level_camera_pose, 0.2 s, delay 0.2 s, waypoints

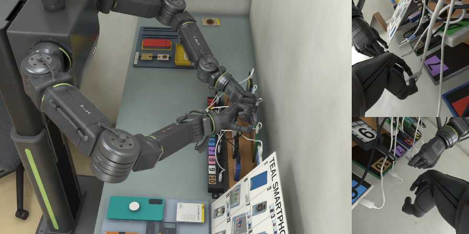R 231 875 846, 97 14 -22, 22 0 97, 9, tips 14 24 90, 15 55 91, 5 36 63, -8 34 56, -18 33 50. L 266 916 966, 96 26 -9, 8 4 100, 1, tips 15 -28 91, 16 -47 93, 6 -38 53, -8 -36 47, -19 -35 43. Base. Camera 1109, 0 71 71, 100 0 0
R558719461597514478522500597009t500500500i500500500m500500500r500500500l500500500 L566729491596526491508504600001t500500500i500500500m500500500r500500500l500500500 B500500500

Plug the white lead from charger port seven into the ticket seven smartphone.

R558719462596514478522501598009t500500501i499501501r500500499l501500499 L567730491598519490509506599001t501494497i501507496 B500501500
